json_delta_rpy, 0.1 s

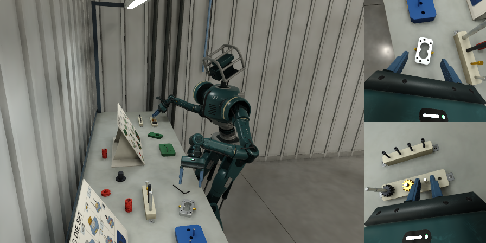R 330 -569 45, 67 -15 -73, -22 -98 1, 25. L 489 549 108, 33 52 -79, 83 -56 -2, 82. Base. Camera 969 1523 817, -37 -86 -35, -92 38 6

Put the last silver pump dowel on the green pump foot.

{"right": {"position": {"x": 1.6, "y": -0.2, "z": -1.4}}}
